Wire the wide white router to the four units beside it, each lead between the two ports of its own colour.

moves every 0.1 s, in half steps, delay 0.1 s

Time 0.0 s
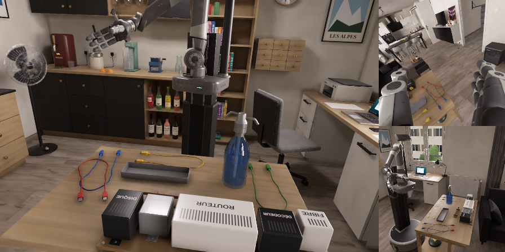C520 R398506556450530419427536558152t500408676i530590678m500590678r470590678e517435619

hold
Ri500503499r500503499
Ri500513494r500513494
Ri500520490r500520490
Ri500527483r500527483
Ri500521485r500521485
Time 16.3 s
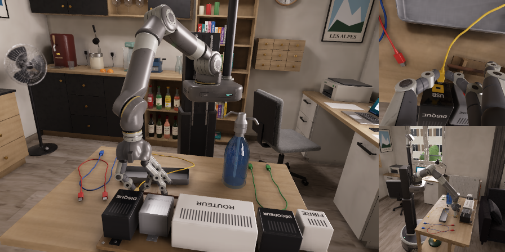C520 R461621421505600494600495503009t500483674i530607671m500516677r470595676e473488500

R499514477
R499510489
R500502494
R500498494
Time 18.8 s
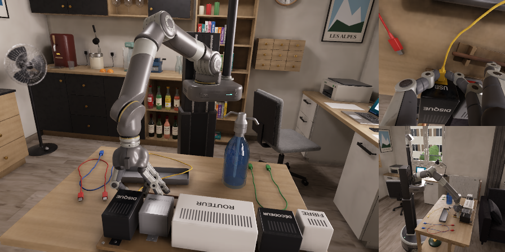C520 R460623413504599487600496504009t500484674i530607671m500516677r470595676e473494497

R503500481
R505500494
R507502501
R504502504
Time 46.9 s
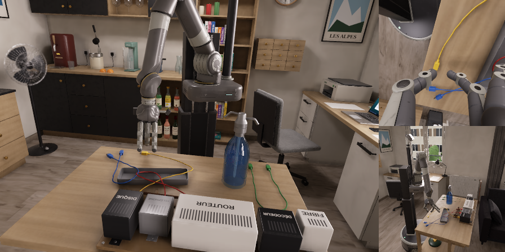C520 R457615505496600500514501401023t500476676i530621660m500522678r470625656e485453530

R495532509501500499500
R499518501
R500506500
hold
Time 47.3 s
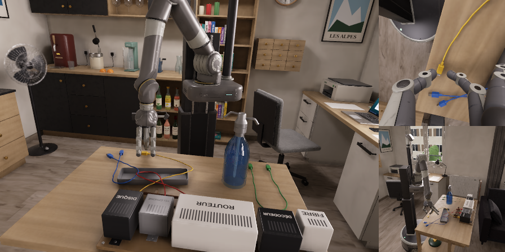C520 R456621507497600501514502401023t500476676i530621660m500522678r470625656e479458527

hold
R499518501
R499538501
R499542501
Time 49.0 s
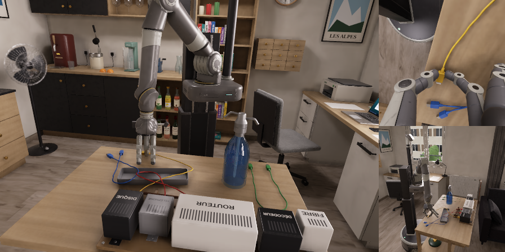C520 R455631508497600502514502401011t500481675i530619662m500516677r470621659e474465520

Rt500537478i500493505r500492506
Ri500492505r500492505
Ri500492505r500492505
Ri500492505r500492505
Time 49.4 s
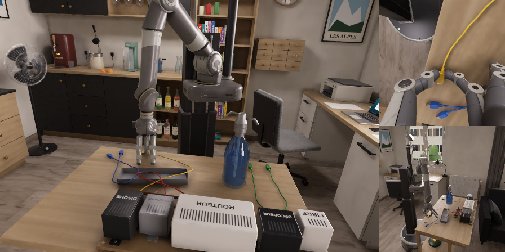C520 R455631507497600502514502401010t500483674i530611668m500516676r470612667e474466520

R501492499i500492504r500492505
R501476499i500494503r500492505
R505454494i500495502r500491504
R511434485i500495502r500493503
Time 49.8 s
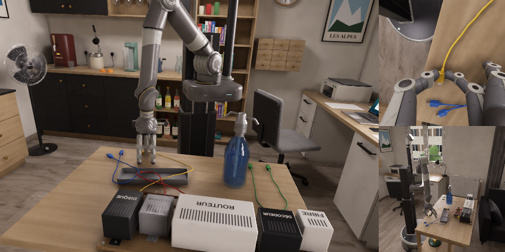C520 R456629507497600501514502401010t500483674i530600674m500516676r470602673e475464522

R521426465497498503500
R533428440493492507500
R539446427486484512500
R536470430481476518500
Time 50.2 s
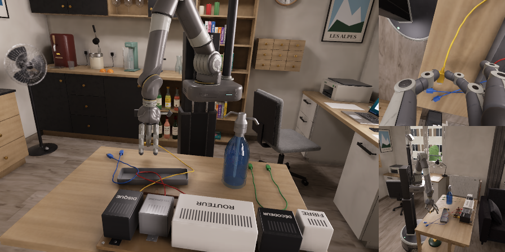C520 R460614499494600498517499401010t500483674i530596676m500516676r470596675e488452528

R534486436476472521500
R538490426474466520500
R544492410477458520500
R547496397482452516500
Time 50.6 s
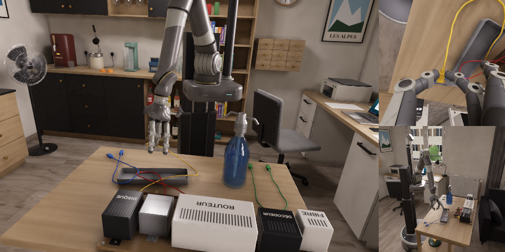C520 R468609483482596479538487408010t500483674i530596676m500516676r470596676e502449523

R549500390491452510500
R549502393498454509500
R553502394499452507500
R563502398499452507500
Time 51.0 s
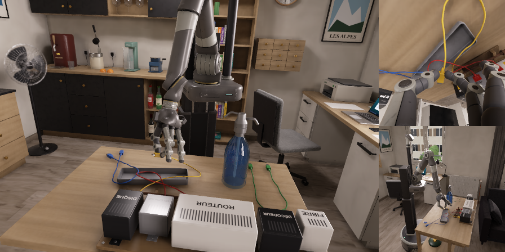C520 R478608460484592465569486429010t500483674i530596676m500516676r470596676e510452514

R569500406499454510500
R580502416499454510500
R591504426505454507500
R593506439514456505500
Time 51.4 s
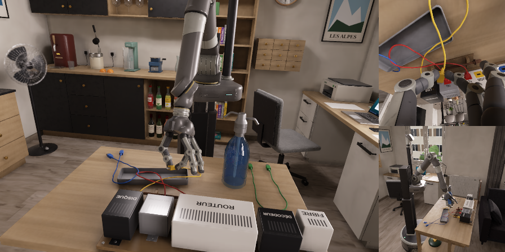C520 R494609438491592461591491458010t500483674i530596676m500516676r470596676e514457507

R586506453524460500500e469526477
R580508462531464499500e460538472
R576520458535466494500e455560454
R556532451534472493500e463578439
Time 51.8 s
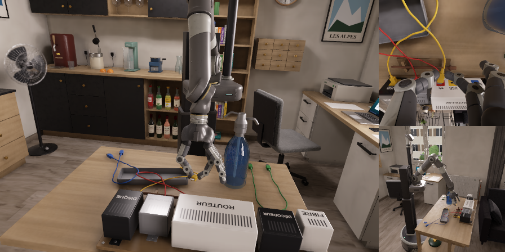C520 R514610428499597476599498488010t500483674i530596676m500516676r470595676e509463502

R529540450524482495500e476578443
R505538453511492497500e487566455
R495526461
R493514469
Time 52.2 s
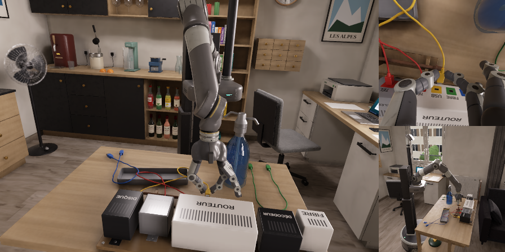C520 R521618417505600494600495502010t500483674i530596676m500516676r470595676e504479490

R495506482
R498500493
hold
hold
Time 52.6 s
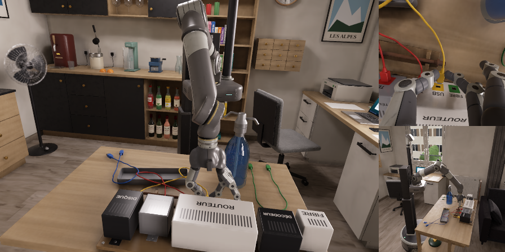C520 R520620413505600494600495502010t500483674i530596676m500516676r470595676e503483487

R500502492t500536479i500499501m500446459r500499501
R499504483
R499512480
R498518482
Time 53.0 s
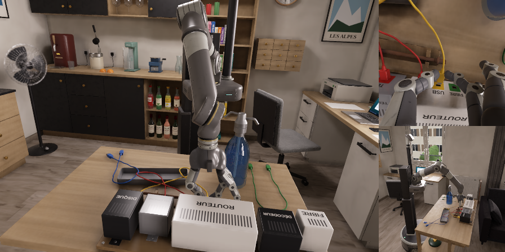C520 R520620411505600494600495502010t500483674i530595676m500516676r470595676e503484486

R498512487
R498504493
R498500496
R498500493
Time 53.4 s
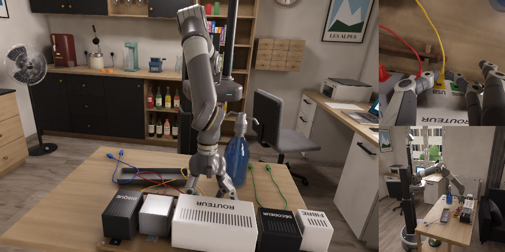C520 R520623408505600494600495502010t500483674i530595677m500516676r470595676e504488484

R498500493
R500500494
R498498493
R500500492
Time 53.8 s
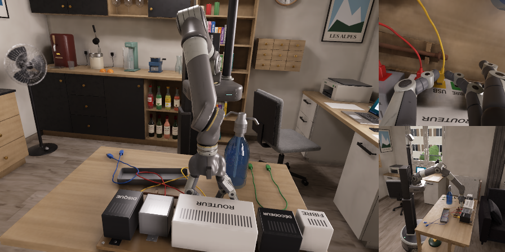C520 R520623407505600494600495502010t500483674i530595677m500516676r470595676e504489484

hold
hold
hold
R499500489494500500500
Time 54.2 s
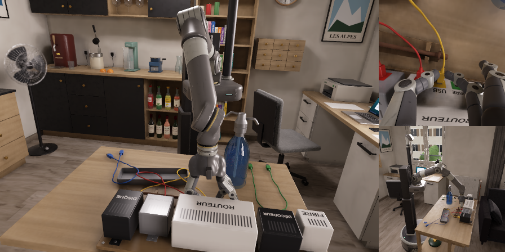C520 R520623407505600494600495501010t500483674i530595677m500516676r470595676e504489484

R498500485489500501500
R498500479486500501500
R497500476487500502500
R502500474490498502500
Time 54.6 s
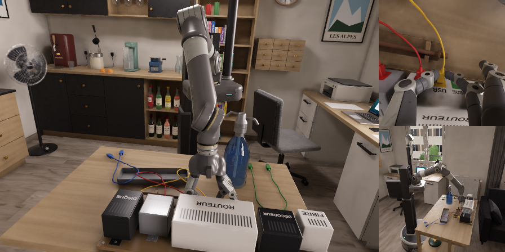C520 R519623406505599489600495501009t500483674i530595677m500515676r470595676e504488484

R502500474t500537478m500446460
R501500469
R501500463
R502500462
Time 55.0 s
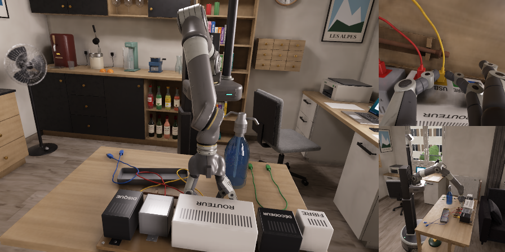C520 R519623405504599486600496502009t500483674i530595677m500516676r470595676e504488484

hold
hold
R505500480
R504500493
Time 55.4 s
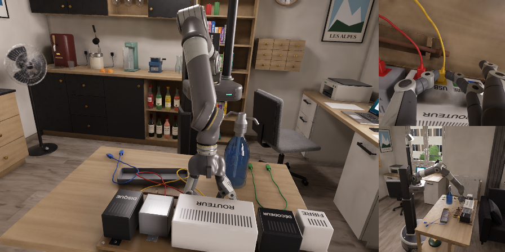C520 R519623404504599487600496503009t500483674i530595677m500516676r470594677e504488484

R506502500
R506502503t500529485m500456473
R506502500t500510496m500483493
R504502496t500499500m500500501
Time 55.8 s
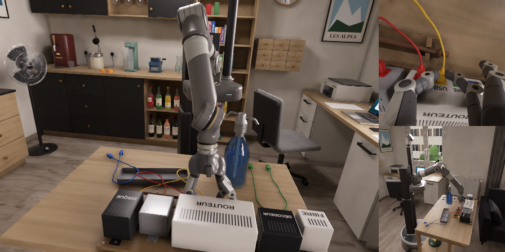C520 R519623405504599485600497502010t500483674i530595677m500516676r470594677e504486485

Rt500498500m500502500
R504502496t500498500m500503500
R506498497t500497500m500503500
R507490498t500499500i500508496m500502500r500507497
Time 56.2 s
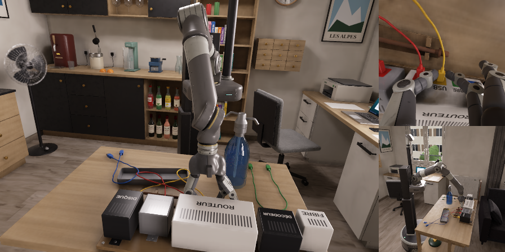C520 R520623405504599485600496503016t500479674i530595677m500518677r470594677e504486485

R507476504r500508496
R510462512r500509495
R529450516
R553446516i500512493r500512492
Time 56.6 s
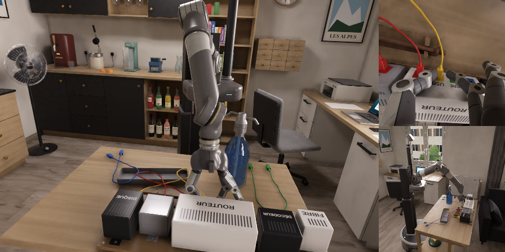C520 R521619406504599484600496503019t500478675i530602673m500520677r470602673e505482487

R583448510500502500500t500499501i500516489m500501501r500514491
R605456506499506499500i500514490m500502501r500516489
R608466506492520500500t500498501i500511491
R601470508483536501500i500508494r500507494
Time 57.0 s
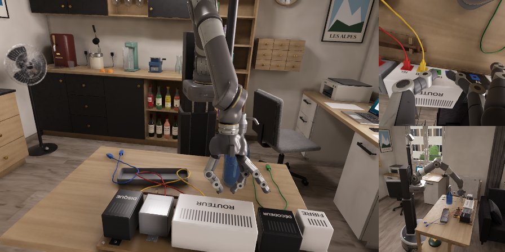C520 R538607408504599483600496500021t500477675i530616664m500521678r470617663e515474491

R590474508480542495500
R580478508480544490500i500503498r500503498
R570482507481546488500
R575480509482550481500
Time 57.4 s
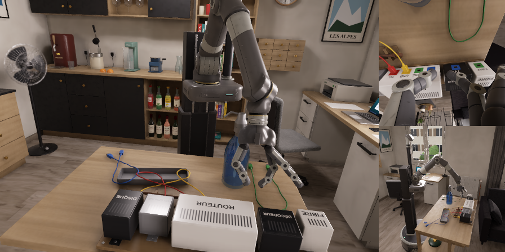C520 R558602409500595469595490471022t500476675i530625657m500522678r470624657e536466497

R586478513485554475500i500501499
R589480524489558471500
R592484538494562468500
R589490554501566466500
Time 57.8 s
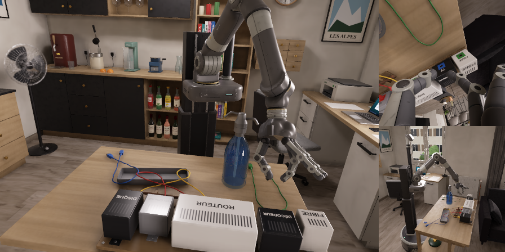C520 R576597412502591459573470438022t500476676i530623659m500522678r470625657e555462505

R580496570505566464500
R566502582507566466500
R552510591507566466500
R541516597508566464500
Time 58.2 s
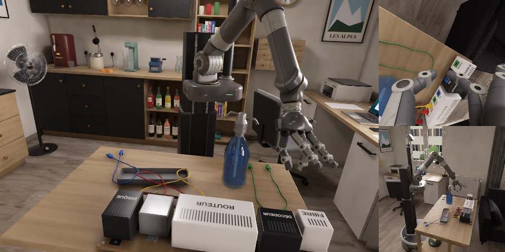C520 R594596427505591459523459412022t500476676i530623659m500522678r470625657e568459517

R529520599510566466500
R519522601511566467500
R512524603511566467500
R508526602514566470500
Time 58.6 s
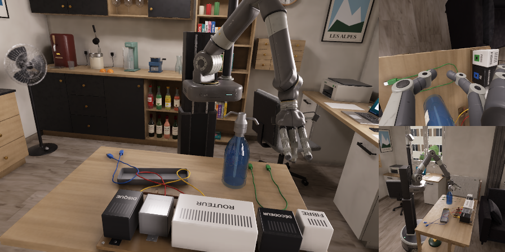C520 R601600449509592461466466412022t500476676i530623659m500522678r470625657e575456529

R502526599521564473500
R497526595527564479500
R489528590535564486500
R474530582539562492500
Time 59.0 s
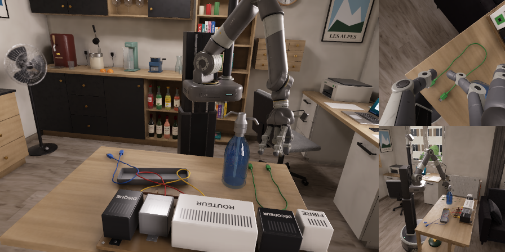C520 R602606471510595470422489438022t500476676i530623659m500522678r470625657e576454535

R452530567540562498500
R431530546534554504500
R417528517524536506500
R418526495514520505500
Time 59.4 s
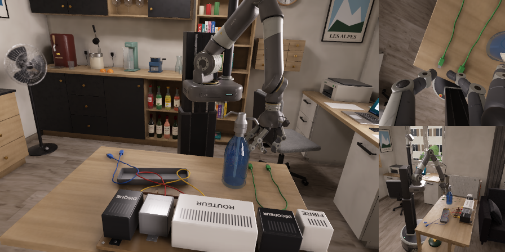C520 R592613487504600493402503480022t500476676i530623659m500522678r470625657e578455535

R426526489
R449526491501502501500
R473526489
R491522489
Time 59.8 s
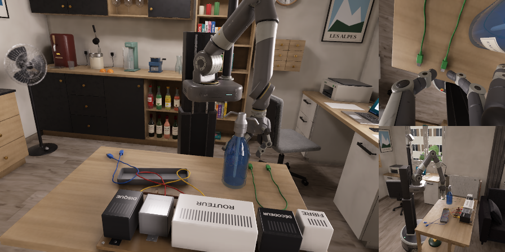C520 R577618486502600499401502489022t500476676i530623659m500522678r470625657e573458524

hold
R499502499
hold
hold
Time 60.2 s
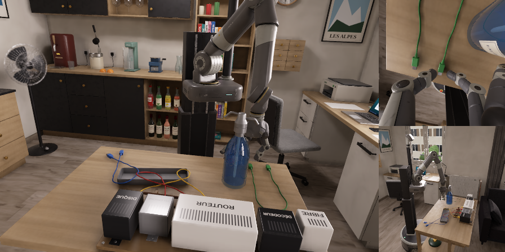C520 R575621484502600499401501489022t500476676i530623659m500522678r470625657e573460521

hold
hold
hold
R499500501
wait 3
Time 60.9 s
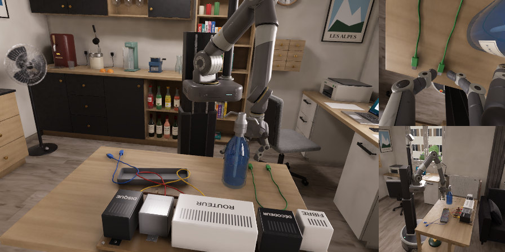C520 R575621484501600499401501489022t500476676i530623659m500522678r470625657e573460521

R501518490506500500500
R501536484508500500500
R501542487
R501536496
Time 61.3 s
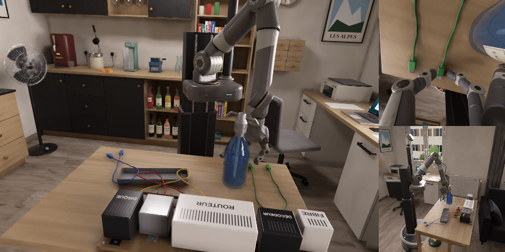C520 R575627482501600503401502489022t500476676i530623659m500522678r470625657e574464516

R501524501500500500500
R500516500
hold
Rt500504501m500496501
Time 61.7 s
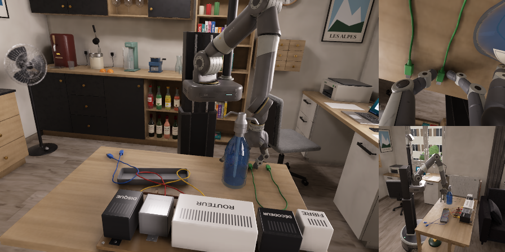C520 R575631482501600503401502489022t500476675i530623659m500521677r470625657e575468512

hold
Rt500505500
R500508500t500506500m500495500
Rt500506500m500495500
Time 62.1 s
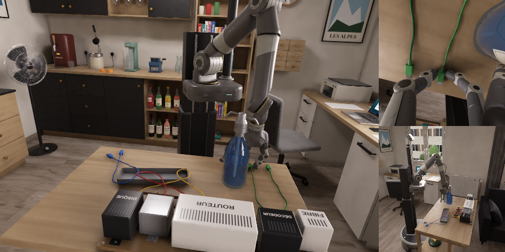C520 R576631482502600503401502489018t500478676i530623659m500519678r470625657e575468512

Rt500506500m500495500
Rt500516493i500499500m500477490r500497502
Rt500530483i500496503m500456473r500494505
Rt500541474i500493505m500444456r500493506
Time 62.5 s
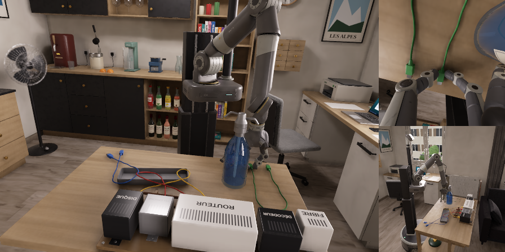C520 R576631482502600502401502489011t500481676i530620661m500516678r470622659e574468512

Rt500539476i500494505m500445458r500492506
Ri500496503m500444458r500492506
Ri500498501r500492506
Ri500498501r500492505
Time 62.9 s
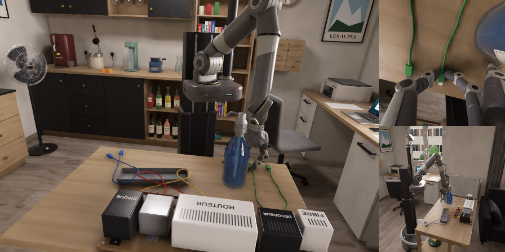C520 R576631482502600503401502489009t500483675i530610669m500516677r470613666e575468511

Rr500492505
Rr500492505
R500498506i500504498r500492505
R501482514
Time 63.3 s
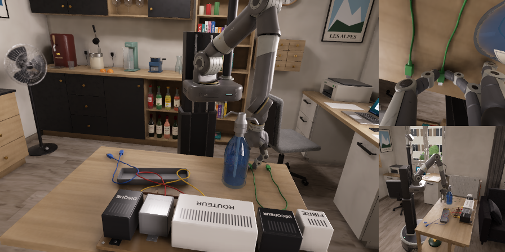C520 R576631482502600503401502489009t500483675i530604673m500516677r470604672e575468511

R517466526496492499500
R543458536487480496500
R560460538476464494500i500499501m500444457
R564466534467448494500
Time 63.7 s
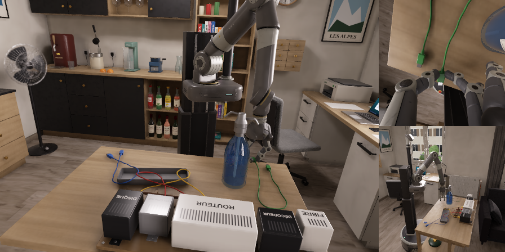C520 R582624488504600496402503478009t500483675i530608670m500516677r470599675e574462519

R556468510462440498500
R548468476460436502500i500501499r500500499
R540468450464434510500
R526472432471434517500i500500499r500499500
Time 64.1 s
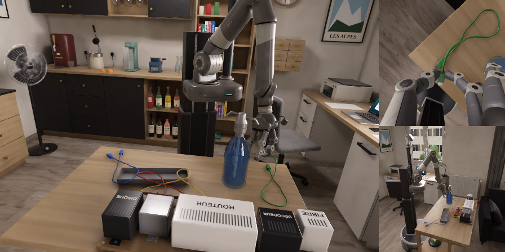C520 R594616487511595471423490437009t500483675i530607671m500516677r470598675e569455524

R516474423478434524500i500497502r500496501
R507476415484434529500i500494503
R504478415487432532500
R502480415489432533500
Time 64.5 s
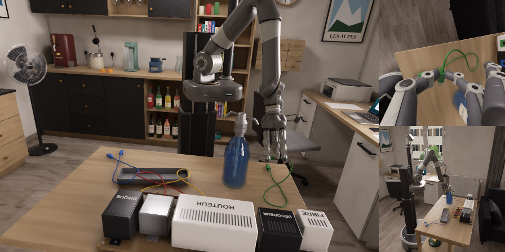C520 R597611469511592463468468411009t500483675i530603673m500516677r470594676e574455529

R497482414489432533500i500496502
R493484413489434533500
R486486414489434533500i500496502
R482488416490432534500
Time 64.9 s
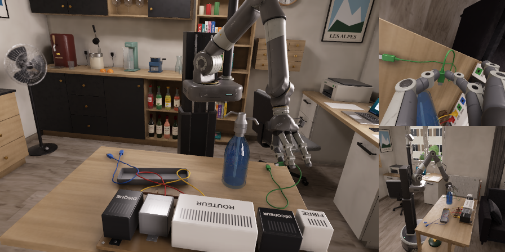C520 R596607450507591460526460412009t500483675i530598675m500516677r470594676e577458527

R473492416493434534500
R465496420496434534500
R460500428503438530500i500498500
R456504441511446526500
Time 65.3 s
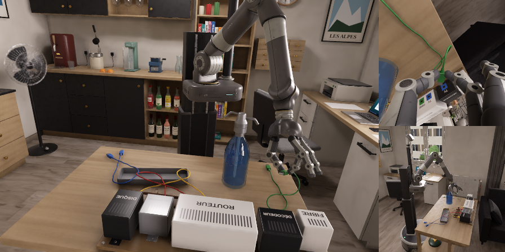C520 R590606432504592460574471440009t500483675i530596676m500516677r470594676e572462517

R455504448515450522500
R458506460518454516500
R457510469522458512500
R458510472524460509500e427532447
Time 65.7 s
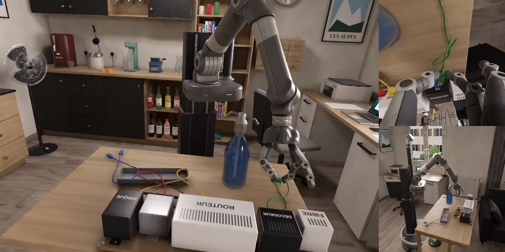C520 R580607422502596473595490470009t500483675i530595676m500516677r470594676e555466502

R440516467524460506500
R416526462526458502500
R395532461520470499500
R385534466510488498500
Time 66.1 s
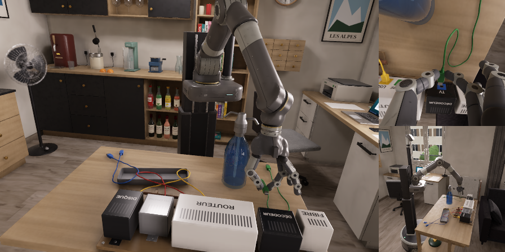C520 R565612415503600492600497499009t500483675i530595676m500516677r470594676e537475490

R394532480
R403528493
R415526501
R428522505
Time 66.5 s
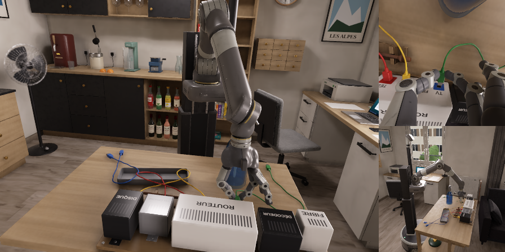C520 R542618411504600495600496501009t500483675i530595676m500516677r470594676e523482485

R452518497
R471518487
R485514487
hold
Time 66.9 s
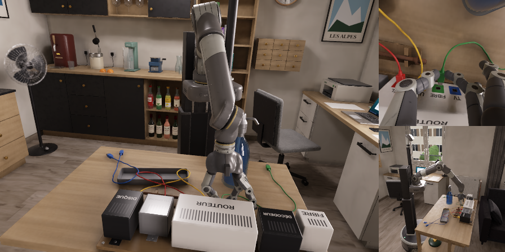C520 R532623410504600495600496501009t500483675i530595676m500516677r470594676e516485484

R500498500499500501500
hold
R501500499
hold
